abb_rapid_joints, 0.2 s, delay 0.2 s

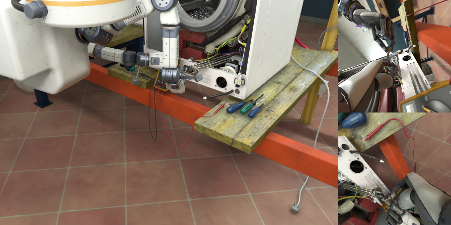R joints -29 127 -62 120 -90 -61 1, 316 -407 674, 96 28 3, 4 -1 -100, 0, tips 5 40 122, 17 54 125, 7 45 63, -10 43 56, -22 41 51. L joints 49 -14 -89 75 -33 -29 11, 406 -333 680, 88 -40 -25, 35 91 -21, 0, tips 33 -78 94, 28 -107 123, 6 -40 64, -10 -38 59, -22 -38 55. Torso joints 304. Camera -779 -915 1238, 75 39 -53, 47 -88 1
T_ROB_R: MoveAbsJ [-29.4,127.0,-62.3,120.1,-90.2,-61.4,0.9], vmax, fine, tool0;
T_ROB_R: g_MoveTo 0.0;
T_ROB_R: Set_thumb [4.6,39.8,121.6];
T_ROB_R: Set_index [17.2,54.2,124.8];
T_ROB_R: Set_middle [6.5,45.4,62.8];
T_ROB_R: Set_ring [-10.1,43.0,55.9];
T_ROB_R: Set_little [-21.8,41.5,51.1];
T_ROB_L: MoveAbsJ [49.3,-13.9,-89.5,74.9,-32.5,-28.6,11.4], vmax, fine, tool0;
T_ROB_L: g_MoveTo 0.0;
T_ROB_L: Set_thumb [32.8,-78.1,94.4];
T_ROB_L: Set_index [28.4,-107.1,122.9];
T_ROB_L: Set_middle [5.5,-40.4,64.0];
T_ROB_L: Set_ring [-10.0,-37.9,58.9];
T_ROB_L: Set_little [-22.1,-37.8,54.7];
Set_torso [304.0];

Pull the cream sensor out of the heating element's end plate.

T_ROB_R: MoveAbsJ [-30.1,127.0,-65.8,122.4,-90.8,-65.1,-2.0], vmax, fine, tool0;
T_ROB_R: g_MoveTo 0.5;
T_ROB_R: Set_thumb [18.1,71.4,106.0];
T_ROB_R: Set_index [22.7,21.3,106.7];
T_ROB_R: Set_middle [6.5,45.4,62.7];
T_ROB_R: Set_ring [-10.4,42.4,56.1];
T_ROB_R: Set_little [-21.3,41.1,51.4];
T_ROB_L: MoveAbsJ [49.5,-14.0,-89.6,75.2,-32.0,-29.0,11.1], vmax, fine, tool0;
T_ROB_L: Set_thumb [32.9,-78.2,95.1];
T_ROB_L: Set_index [28.4,-109.8,121.7];
T_ROB_L: Set_middle [5.5,-40.4,63.9];
T_ROB_L: Set_ring [-10.4,-37.1,59.1];
T_ROB_L: Set_little [-22.0,-37.9,54.7];
Set_torso [302.2];
